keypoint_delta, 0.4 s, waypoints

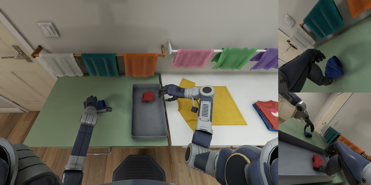R 154 606 381, -44 88 17, -82 -47 33, 37, tips 15 21 124, 21 73 125, 4 73 125, -13 73 122, -28 76 109. L -288 688 369, -11 95 28, 34 30 -89, 71, tips 15 -4 124, 21 -90 125, 4 -90 125, -13 -91 122, -27 -91 108. Base. Head 0 55. Camera 1559, 0 82 57, 100 0 0

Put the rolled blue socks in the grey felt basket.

R500500500504503499497498502t500500500i500499500m500500500r500500500l500499500 L511538470480498557483449548t500504500i500497500m500496500r500497500l500496498 B500500500
